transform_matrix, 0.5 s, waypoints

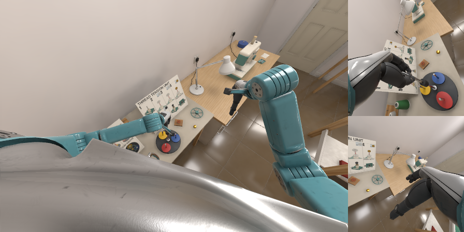R 456 -123 1343, 0 0 -100, 100 0 0, 96, tips 15 -12 123, 21 106 124, 4 106 125. L 371 161 1132, 0 1 -100, -100 -3 0, 10, tips 21 -35 124, 24 -61 126, 6 -59 125. Base. Head 17 58. Camera 77 21 1732, 51 16 -84, 30 -95 0
right matrix: -0.001 1.000 0.000 0.456 1.000 0.001 0.000 -0.123 0.000 0.000 -1.000 1.343; gripper: 0.096; thumb: 0.015 -0.012 0.123; index: 0.021 0.106 0.124; middle: 0.004 0.106 0.125
left matrix: 0.029 -1.000 0.001 0.371 -1.000 -0.029 0.009 0.161 -0.009 -0.001 -1.000 1.132; gripper: 0.010; thumb: 0.021 -0.035 0.124; index: 0.024 -0.061 0.126; middle: 0.006 -0.059 0.125
base: 0.000 0.000 0.000
head: 0.303 1.004

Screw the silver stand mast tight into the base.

right matrix: 0.000 1.000 0.000 0.456 1.000 0.000 0.000 -0.123 0.000 0.000 -1.000 1.343
left matrix: -0.089 -0.996 -0.003 0.371 -0.996 0.089 0.010 0.162 -0.010 0.004 -1.000 1.132; gripper: 0.000; thumb: 0.013 -0.052 0.117; index: 0.022 -0.050 0.122; middle: 0.006 -0.051 0.121
